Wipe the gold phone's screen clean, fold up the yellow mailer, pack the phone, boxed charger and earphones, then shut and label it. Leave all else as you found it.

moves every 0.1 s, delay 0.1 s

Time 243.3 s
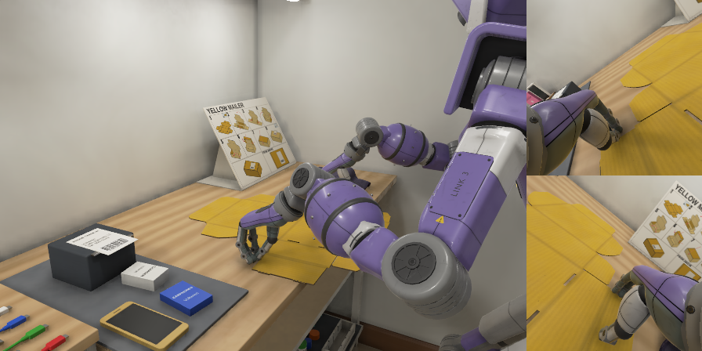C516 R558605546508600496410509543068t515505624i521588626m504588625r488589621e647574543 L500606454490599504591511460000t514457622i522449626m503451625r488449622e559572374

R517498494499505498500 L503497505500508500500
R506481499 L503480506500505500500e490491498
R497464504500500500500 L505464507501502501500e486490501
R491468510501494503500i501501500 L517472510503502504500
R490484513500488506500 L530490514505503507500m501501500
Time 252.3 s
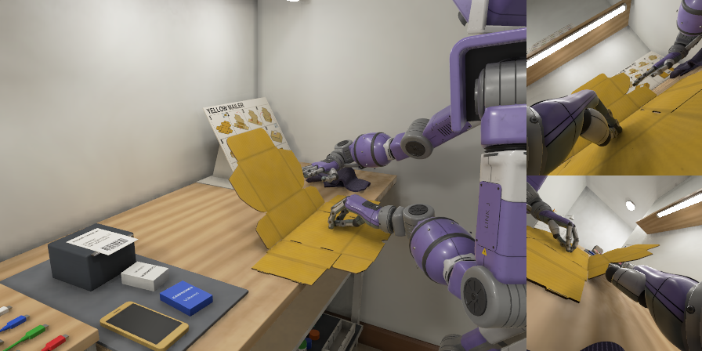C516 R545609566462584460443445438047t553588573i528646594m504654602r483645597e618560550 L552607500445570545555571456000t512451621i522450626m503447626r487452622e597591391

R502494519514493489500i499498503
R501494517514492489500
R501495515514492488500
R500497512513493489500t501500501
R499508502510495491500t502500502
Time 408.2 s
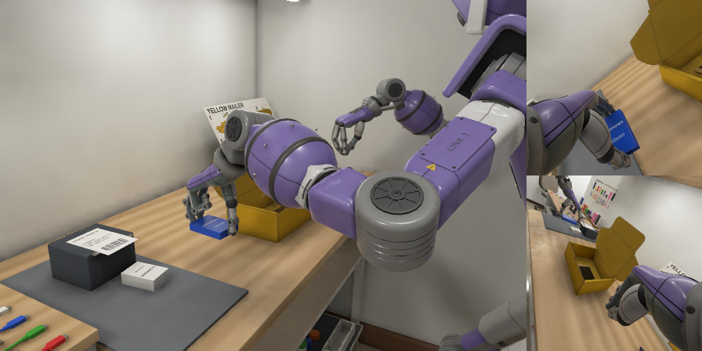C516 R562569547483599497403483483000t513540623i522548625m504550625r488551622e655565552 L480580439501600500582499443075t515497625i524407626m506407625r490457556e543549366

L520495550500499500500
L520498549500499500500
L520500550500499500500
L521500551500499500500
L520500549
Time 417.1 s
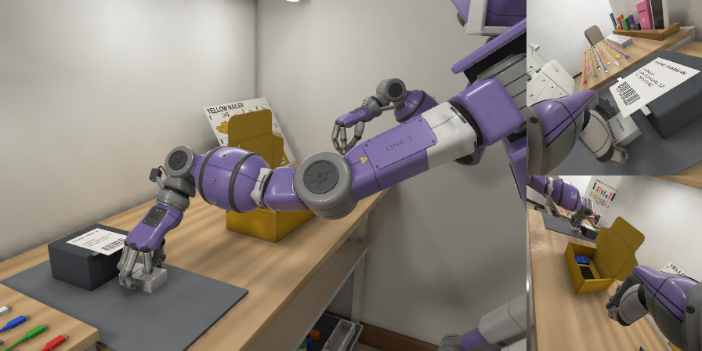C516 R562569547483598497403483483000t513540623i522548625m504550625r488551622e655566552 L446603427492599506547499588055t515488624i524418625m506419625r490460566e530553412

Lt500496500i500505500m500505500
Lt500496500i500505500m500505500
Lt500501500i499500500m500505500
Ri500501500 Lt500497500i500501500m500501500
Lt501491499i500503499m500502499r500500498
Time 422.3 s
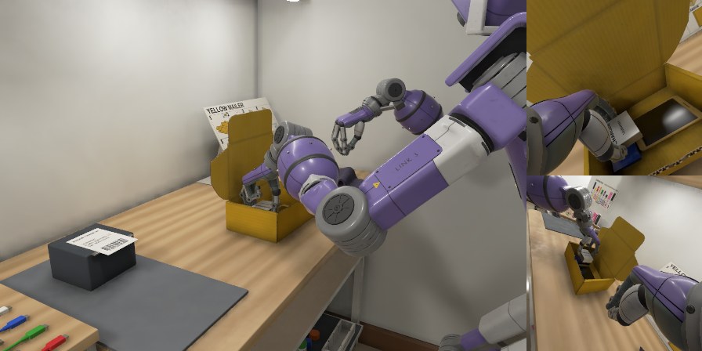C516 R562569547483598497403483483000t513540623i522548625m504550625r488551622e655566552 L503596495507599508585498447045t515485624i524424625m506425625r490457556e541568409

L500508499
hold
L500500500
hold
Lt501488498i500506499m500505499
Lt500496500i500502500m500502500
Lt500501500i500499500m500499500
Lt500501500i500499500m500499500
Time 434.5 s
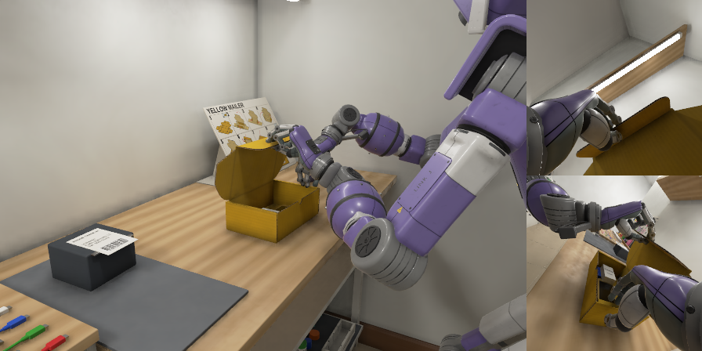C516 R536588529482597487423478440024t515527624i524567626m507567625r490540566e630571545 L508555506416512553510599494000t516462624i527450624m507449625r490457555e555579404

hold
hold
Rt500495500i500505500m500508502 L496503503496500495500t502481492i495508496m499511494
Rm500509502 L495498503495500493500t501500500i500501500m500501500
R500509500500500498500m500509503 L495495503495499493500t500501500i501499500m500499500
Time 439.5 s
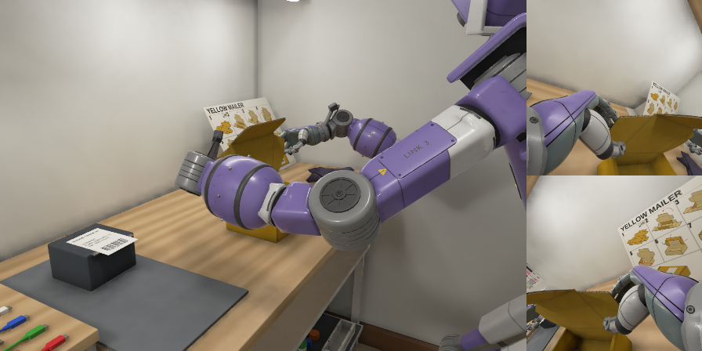C516 R517570552451540423416500554035t515522624i524572626m507572625r490540566e624573540 L475570484547541578586500448035t515478624i524428625m506428625r490460566e534556392

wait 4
L500500499
hold
hold
hold
Rt500504500i500494500m500495500 Lt500496500i500505500m500505500
hold
Rt500504500i500494500m500495500 Li500505500m500505500
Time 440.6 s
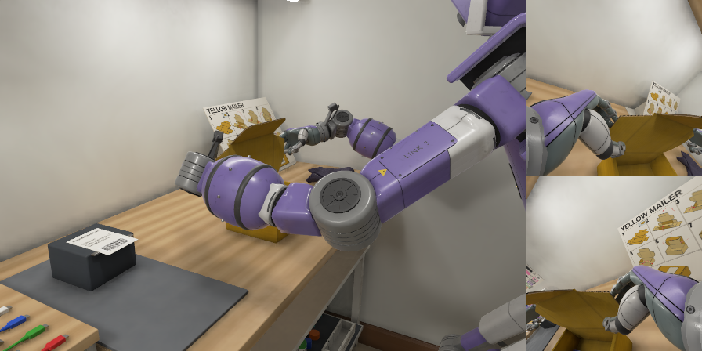C516 R517570552451540423416500554033t515523624i524570626m507571625r490540566e623573540 L475570484547541578586500448033t515477624i524429625m506429625r490460566e534556391

Rt500504500i500494500m500495500 Lt500497500i500505500m500505500
Rt500504500i500494500m500495500 Lt500497500i500505500m500505500
Rt500504500i500494500m500495500 Lt500497500i500505500m500505500
Rt500504500i500494500m500494500 Lt500497500i500505500m500505500
Rt500504500i500494500m500494500 Lt500496500i500505500m500505500
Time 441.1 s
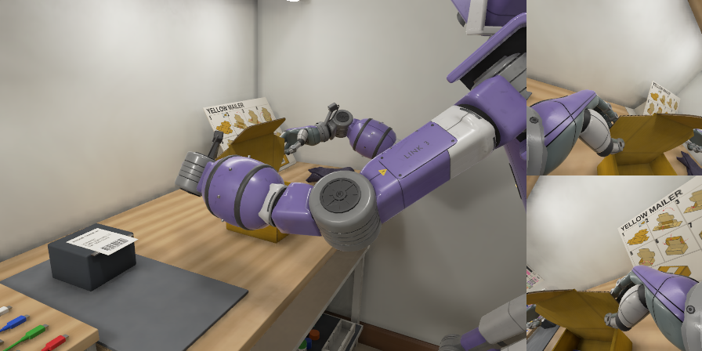C516 R517570552451540423416500554017t515529624i524560626m507562626r490540566e623573540 L475570483547541578586500448019t515472624i524438625m506438625r490460566e534556391

Rt500504500i500494500m500494500 Li500505500m500505500
Rt500504500i500493499m500494499 Lt500496500i500506500m500505500
Rt500504500i500498499m500494500 Lt499496500i500506500m500505500
Rt500505500 Lt499496501i500506500m500506500
Rt500505500m500497500 Lt500496500
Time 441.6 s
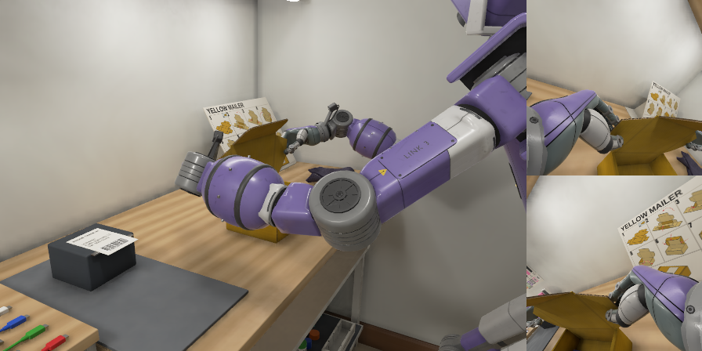C516 R517570552451540423416500554002t515535624i524552625m507553625r490540566e623573540 L475570483547541578586500448007t515467624i524446626m506445626r490460566e534556391

Rt500504499i499498500m499498499 Lt500495500m500501499
Rt501510496i498494498m499494496r500500498
Rt502517493i498491497m499490494r500500497 Lt501492498i499506498m499505498r500500499
Rt502519492i498491496m499489494 Lt502486494i497510496m499509496r500500497
Rr500500497 Lt502480492i496512495m499512495
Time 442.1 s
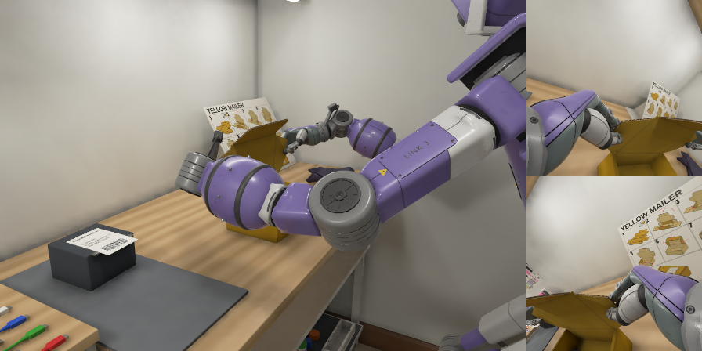C516 R517570551451540423416500554000t515538624i523551625m506552625r490540564e623573540 L475570483547541578586500448000t515463625i524449626m506447625r490460566e534556391

Rr500500497 Lm499510495r500500497
Lr500500497
Rr500500497
Lt503480492r500500497
Rr500501497
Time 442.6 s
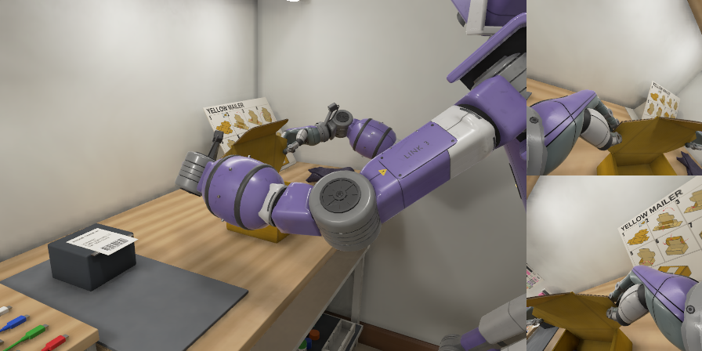C516 R517570551451540423416500554000t515538624i524551625m506552625r490540559e623573540 L475570484547540578586500448000t514463624i523450625m505450625r490460561e534556391

R503500498500505500500 L503501499500495500500r500499497
R506501494500513500500e516515486 L508501497499487500500
R509500490500518500500r500501499e520520480 L512501496499482500500
R508500489500518500500e517519477 L513501497500482499500t502480492i498510496r500499499
R506500488500517500500 L514501499501483499500
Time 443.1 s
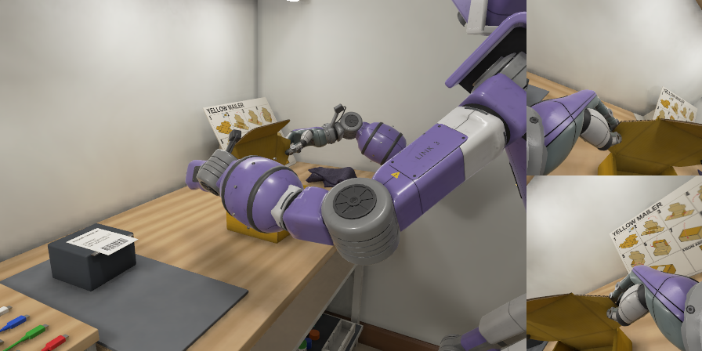C516 R520570550436541434428500570000t514538624i524550624m506552625r490542557e629579535 L477570482531542586594500466000t514462624i523451625m505449625r490459557e538556382

R504500487500515500500r499501499 L516501502501485500500e512505485
R503500486499514500500 L517500504501487500500t503481493m500511494r500499499e519525498
R502500484499515500500 L517500506501486500500
R502501482500517500500e500513465 L517501507501483500500
R501501480500519500500e501510467 L518501507501480500500i497512495m501507496
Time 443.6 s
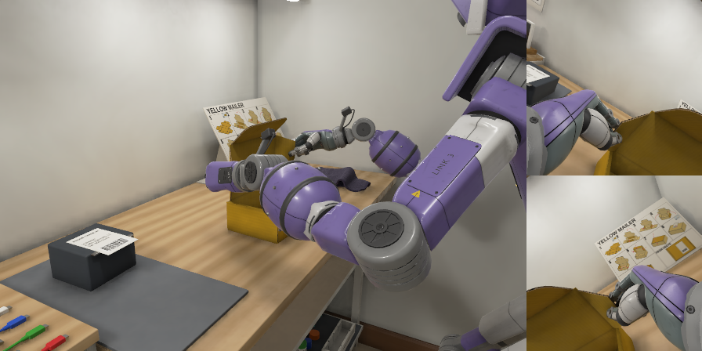C516 R522570545420541457453500588000t515538624i524552625m506551625r489543556e633587520 L483570482505541591600500495000t515463624i524449626m504451624r490457556e546562375

R500502479500520500500e498508464 L518502508500479500500
R499503479500520500500e494507462 L518503509500479500500
R498504479499519500500e492505463 L517503510501480500500t499479491m499506497
R498506478499519500500e492503464 L518505510501481499500
R499509478500518500500e494501467 L520509509500483499500
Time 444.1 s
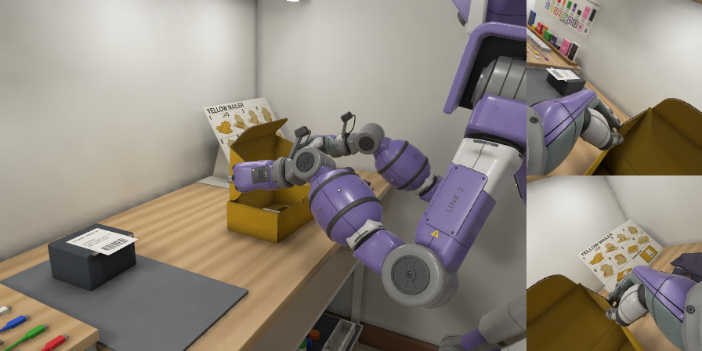C516 R524570537409540490489500599000t516537624i524552625m506551625r489543556e632591501 L491571485469540586594500533000t516464625i525449626m506451624r490457556e565583393

R502513479500514500500e501501475 L520513507500486500500
R506519482499507499500e512502491 L519519502500493500500
R508525485t500519493i497489496e520503505 L517524499
R507528489499498499500e523503514 L513527498
R505525492499496499500e520502517 L510525499499503498500
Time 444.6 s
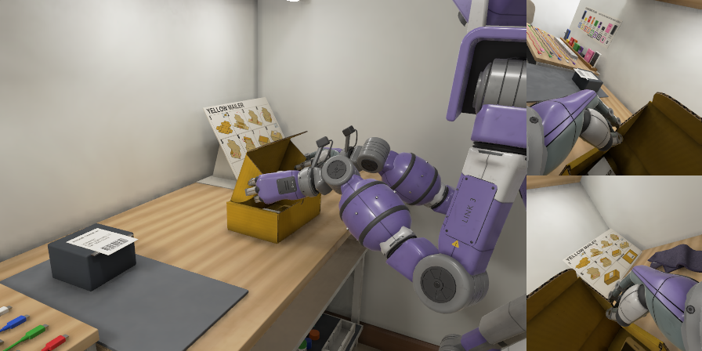C516 R528578530408539507508500600001t516537624i525554626m506552626r489543556e636592492 L499578483454539580586501550001t515464624i526447627m505449625r490457556e581591402

R501515495e510500511 L505516502
R498508497i495486494 Lt500480492i494516493m500509495
hold
hold
Lt501480493i492517493m500509496
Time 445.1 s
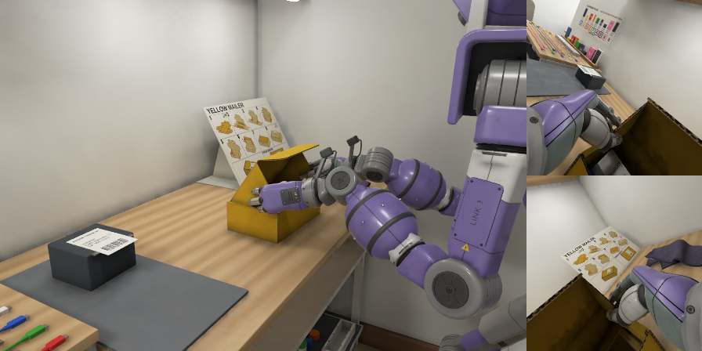C516 R530582529408539506506499600002t514537624i523554626m506553626r489543556e642593496 L500583482454539580587500550001t514464624i528447626m505449626r490457556e585591399

Rt501510497i499493497m500494497
Rt501500500i501500500m500499500
Rt500499500i500501500m500501500
Rt500499500i500501500m500502500
Rt500499500i499501500m500502500
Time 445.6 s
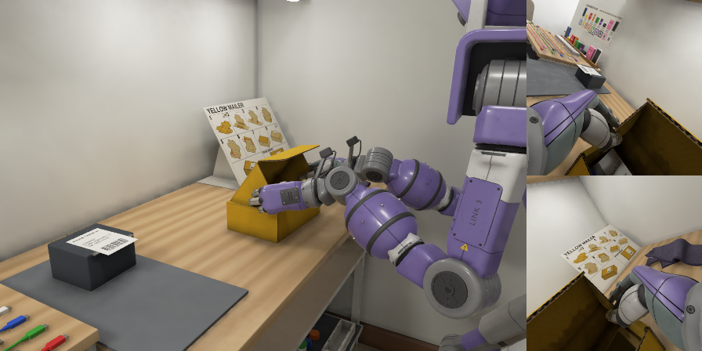C516 R530583528408540505506500600006t514535624i523557626m506554626r489543556e642593496 L500583483455540580587500549001t514463624i523447626m506448626r490457556e585591400

Rt500498500i499501500m500503500 L502502503
Rt500491500i500509499m500511500r500499504
Rt501486500i500516498m500515499r500499505
Rt501483500i500521497m500518499r501499505 L501502502500502499500
Rt501482500i500522498m500518500r501499505
Rt500482500i501516500m500518500r500499505
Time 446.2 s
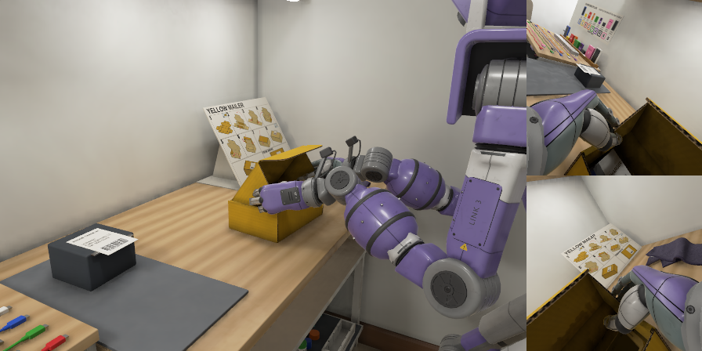C516 R529583528409540504505500600035t515521624i523573625m506570625r489542560e641593496 L501583483456540580587500549000t514464624i523448626m506449626r490457556e585591400

Rt500482500i501513501m500517500r500499504 Lt503479493m499507496
Rt500484500i501510502m500516500
Rt500491500i500507501m500510500
Rt500498500
Rt500501500
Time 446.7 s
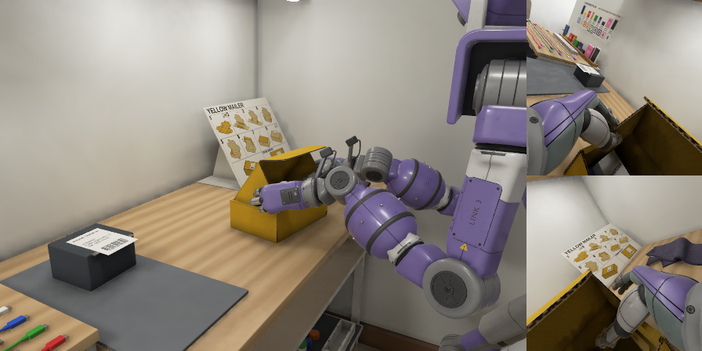C516 R529583528409540504505500600086t515496625i524596626m506596626r490540566e641593496 L501583483456540580588500548000t514463625i523448626m506450626r490457556e585591399

hold
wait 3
R506499496e505500504
R517496489e516500512
R524492486500499499500e521499520
R524489490501496497500e520497522
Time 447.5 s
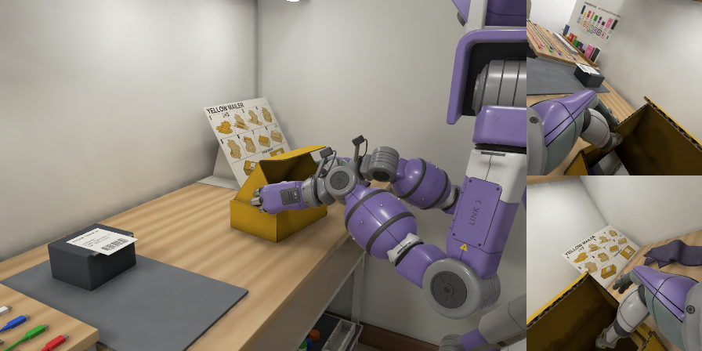C516 R534582525409540504504500600085t515497625i523597626m506597626r490540566e645593499 L501583483456540581588500548000t514463625i523448626m506450626r490457556e585591399

R519486499502491495500e516495529
R512483508503484491500e511490544
R509479514504479488500e506483557
R509477516504478487500e504475564
R509476515504478488500e503469564
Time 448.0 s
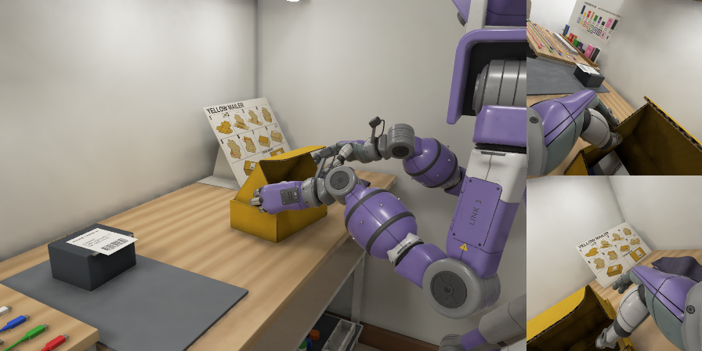C516 R543573527417554484479496598085t515497625i523597626m506597625r490540566e652588519 L501583483456540580588500548000t514463625i523448626m506450625r490457556e585591399

R509475515505478488500e502463560
R507475514505477487500e500459555 Lt501480492
R504475513504478487500e495457548
R497476506505480487500
R488477497508482486500
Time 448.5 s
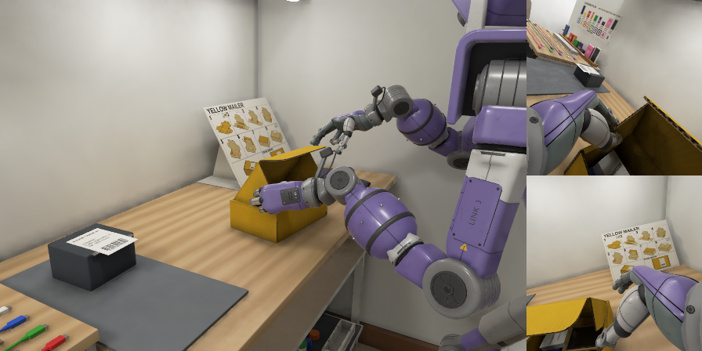C516 R547561533444573461441498581085t515497625i523597626m506597625r490540566e652569549 L501583483456540580588500548000t514463624i523448626m505450625r490457556e585591399

R475480486511486486500
R463482475514489487500
R457482468515490487500
R454482465516490487500
R457484467516491487500
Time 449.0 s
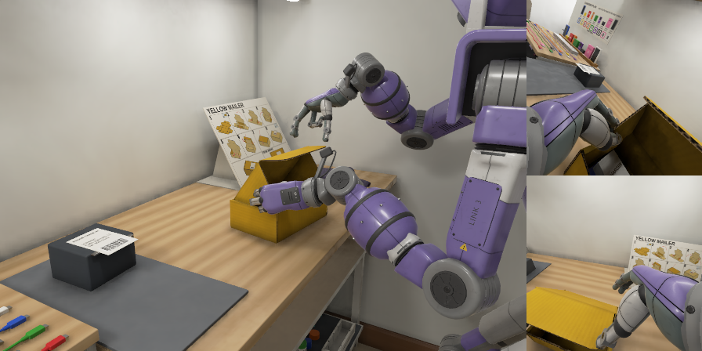C516 R531551522475592471423499563085t515497625i523597626m506597625r490540566e618554554 L501583483456540580588500548000t514463624i523448626m505450625r490457556e585591399

R462487470515491487500
R470494475511494491500
R479505479505497497500
R486515482
R491522485500500501500
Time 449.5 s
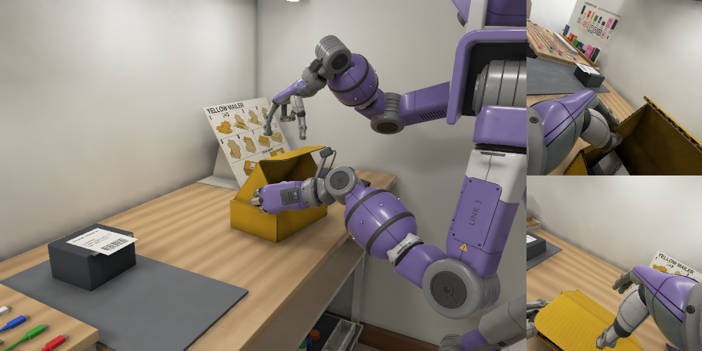C516 R516549508493599488416501554085t515497625i523597626m506597625r490540566e590541542 L501583483456540580588500548000t514463624i523448626m505450625r490457556e584591399

R496526488
R500528493e507513499
R500529498
R497529502
R492528505
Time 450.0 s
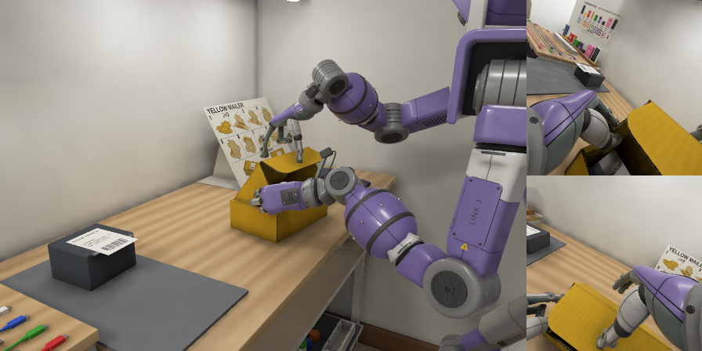C516 R514563504493599488416500554086t514496625i523597626m506597625r490540566e592547539 L501583483456540580588500548000t514464624i523448626m505450625r490457556e585591399

R489527507
R490520508
R494510505t500504501
R498503502t500505501
Rt500506501
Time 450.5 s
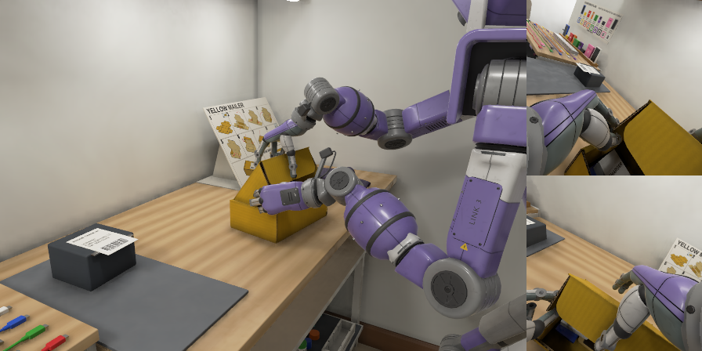C516 R510572506493599488416501554090t515492624i523597626m506597625r490540566e594551538 L501583483456540580588500548000t514464624i523448626m505450625r490457556e585591399

Rt500507501
Rt500507501 Lt501490497i499508497m500503498
Rt500507501 Lt499500500i500501500m500501500
Lt500501500i500499500m500499500
Rt500507501 Lt500501500i499499500m500498500
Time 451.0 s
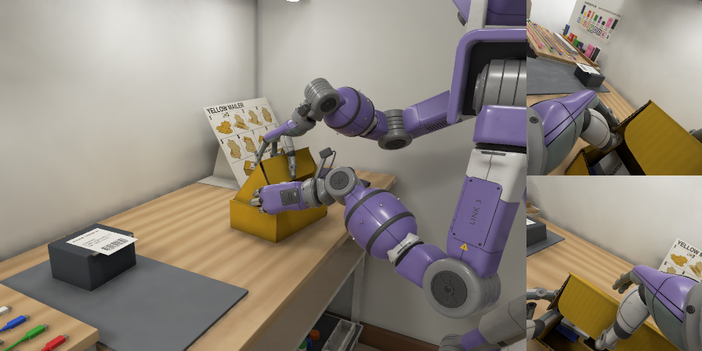C516 R510573506493599488416500554087t515495624i523597626m506597625r490540566e594552538 L501583483456540580588500548002t514465625i524447626m506449626r490457556e585591399

Lt500501500i500495501m500498500
Lt500502499i500495500m500497500
Lt500508499i500486499m500489500r500501504
Lt501512500i501480497m500484500r500501505
Lt501511500i500482497m500485500r500501505
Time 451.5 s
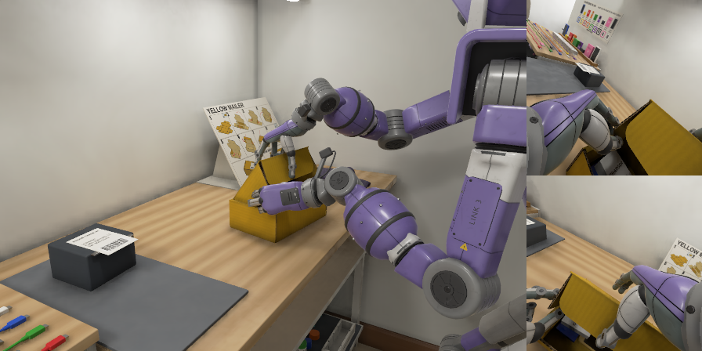C516 R510573506493599488416500554084t515498624i523597626m506597625r490540566e594552538 L501583483457540581588499548014t514471624i523441627m506441625r490458558e584591399

Lt501505500i501491499r500501505
Lt501500500i500499501m501497500r500501505
Rt499504501r500500501
hold
Rt499503501 Li500501500
Rt499503500
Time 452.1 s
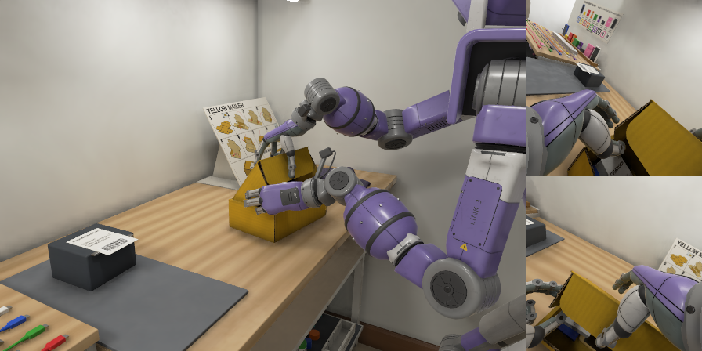C516 R510573506493599488416500554085t515498625i523597626m506597625r490540566e594552538 L501583483457540581588499548033t515477624i523429625m507430626r490459566e584591399

hold
R502502500500502500500 L505499496
R507503498500504500500t499503500 L513497490
R511504497500506500500r500500499 L519495485e513500483
R513504497500507501500r500499499 L522495483e515499480
R510505498500505501500t499503501 L516495485495501502500
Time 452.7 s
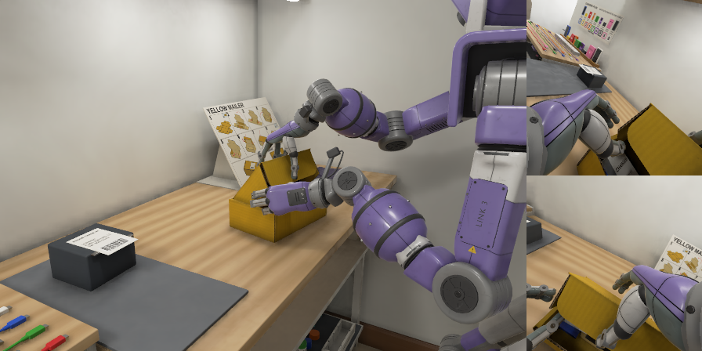C516 R513573506492599488419501558085t515497624i523597626m506597625r490541567e595553538 L506582480457540581588499548032t515477624i523429625m507430626r490459566e588591395

R504505499500502500500 L504494490485502504500
R501506500 L496495493478502505500
R500506501r500499500 L494495495476503506500e474495498
R500506501 L495495495476503506500e474494498
R500506501 L495494494476503506500e475493499
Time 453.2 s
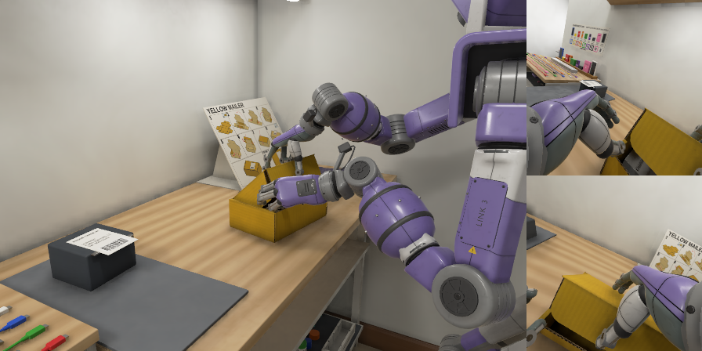C516 R515576505491599488422500562086t515496625i523597626m506597625r490540565e596555538 L509580473455559568589519542032t515477624i523429625m507430626r490459566e583589390

R499506501 L495494494476503506500e477494501
R499505501r500500501 L495495495476503506500e478494502
R500505500 L495496495476503506500e479493502
R500505500t498504500 L495496495477503506500e480493502
R500506500501500501500r500501502 L495496495477503506500e481493502
